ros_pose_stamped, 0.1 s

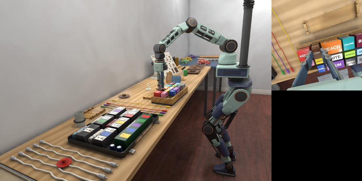R 457 427 867, -1 0 -100, -10 -100 0, 33. Base. Camera -2 1692 1235, 45 -85 -28, -89 -45 -7
pose: {position: {x: 0.4571, y: 0.4266, z: 0.8674}, orientation: {x: 0.999, y: -0.048, z: -0.007, w: 0.002}}
gripper: {position: 0.0331}
base: {forward: 0.0000, left: 0.0000, turn_left: 0.000}

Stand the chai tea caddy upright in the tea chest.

pose: {position: {x: 0.4569, y: 0.4267, z: 0.8644}, orientation: {x: 0.999, y: -0.048, z: -0.006, w: 0.001}}
gripper: {position: 0.0443}
